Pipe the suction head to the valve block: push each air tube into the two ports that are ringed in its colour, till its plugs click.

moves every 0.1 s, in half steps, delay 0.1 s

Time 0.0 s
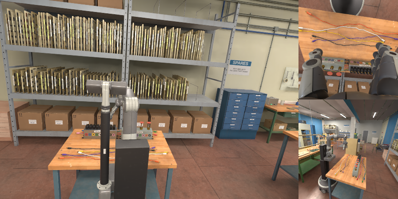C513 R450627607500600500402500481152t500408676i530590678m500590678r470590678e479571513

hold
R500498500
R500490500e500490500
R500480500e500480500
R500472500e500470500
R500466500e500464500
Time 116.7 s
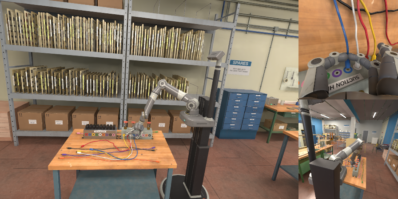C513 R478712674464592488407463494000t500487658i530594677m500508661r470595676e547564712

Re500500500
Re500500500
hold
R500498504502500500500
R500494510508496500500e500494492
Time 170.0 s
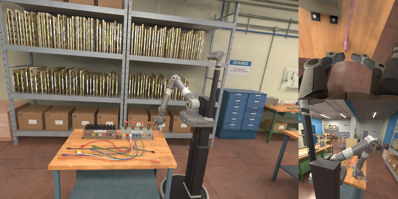C513 R550709729496600507478493597015t500479658i530624657m500518660r470624657e588550745

R486478498498504488500
R494492500
hold
hold
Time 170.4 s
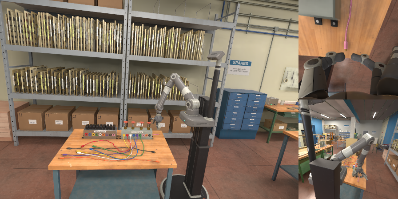C513 R547704729504600506481495598015t500479658i530624657m500518660r470624657e585547741

R490516496500494500500
R480536492500488500500
R472554489498482500500
R470564489498482500500
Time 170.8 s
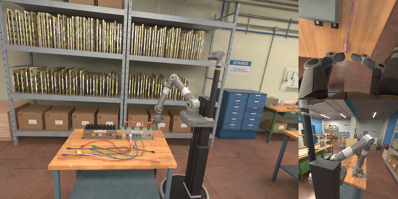C513 R545708728504600506476495597015t500479658i530624657m500518660r470624657e582550742

R482558492500488500500
R494546496
R500534500
R502524500
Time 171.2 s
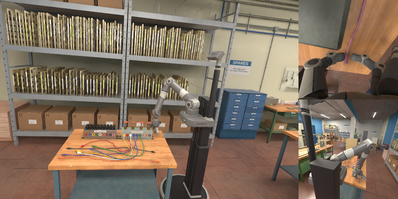C513 R541720726504600506467496594015t500479658i530624657m500518660r470624657e574562744

R500512500
R500504500
hold
Rt500504500m500496500
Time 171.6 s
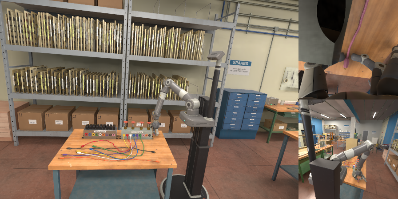C513 R541724726504600506468496594015t500479658i530624657m500518660r470624657e572564744

Rt500505500m500495500
R500500500
Rt500504500m500495500
Rt500503500m500495500
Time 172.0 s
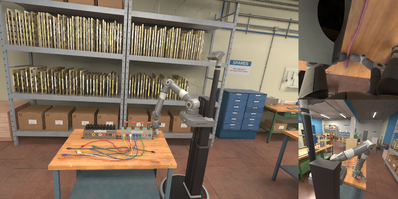C513 R541724726504600506468496594007t500483658i530624657m500514660r470624657e572564744

Rt500504500m500495500
Rt500504500m500495500
Rt500504500m500495500
Rt500505500m500494500
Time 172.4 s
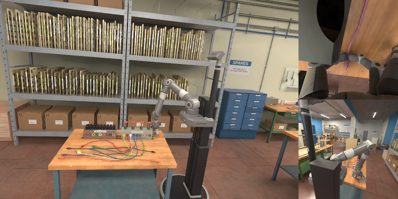C513 R541724726504600506468496594000t500486658i530624657m500510661r470624657e572564744

Rt500503498m500495497
Rt500509494i500495505m500485491r500495505
Rt500515490i500493506m500477484r500493506
Rt500516489i500493506m500475482r500493506
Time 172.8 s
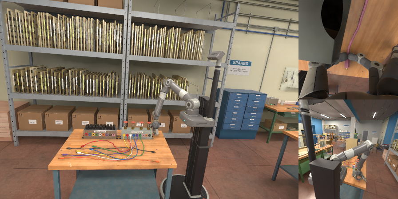C513 R541724726504600506468496595000t500487659i530624658m500509662r470624658e572564744

R500502500i500492506r500492506
Ri500492506r500492506
Ri500492506r500492506
R500496500i500492505r500492505
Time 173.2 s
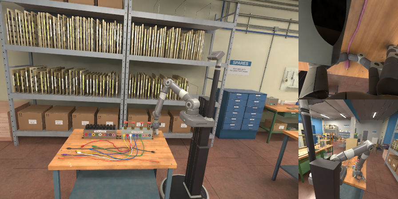C513 R541724726504600506468496595000t500487659i530614666m500509661r470614666e572565744

R500478500i500492505r500493505e516484502
R500460498r500494503
R500454500i500493504r500496502
R502462500r500499500
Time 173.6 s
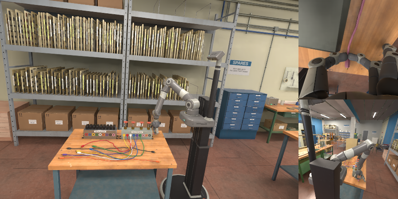C513 R541719726503600506468495595000t500487659i530605671m500509661r470605672e575561744

R500478500r500496502
Ri500497501
Rr500495502
Ri500497501
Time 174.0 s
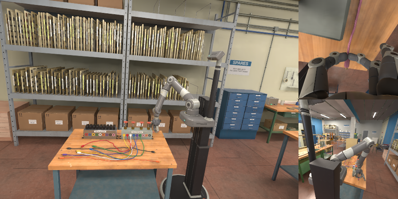C513 R541714726503600506468495594000t500487659i530600674m500509661r470601674e577556743

Ri500496501r500497501
R500484500r500497501
R500458500502498500500i500498501
R500428500510496498500
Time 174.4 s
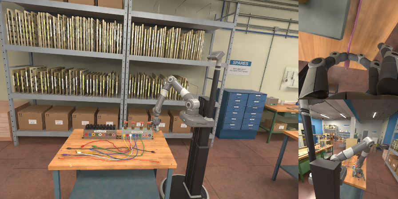C513 R541712726504600506467495594000t500487659i530595676m500509661r470596676e578555742

R498406500520492494500
R496396498526490495500e514418426
R496394500530490495500e516420418
R498392502534490495500e518426412
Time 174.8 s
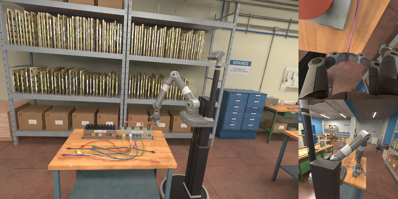C513 R541691727505597522462482591000t500487659i530595676m500509661r470595676e582539731

R498392500534490495500
R498394500534490495500
R498394500534492497500
R496394502534494499500
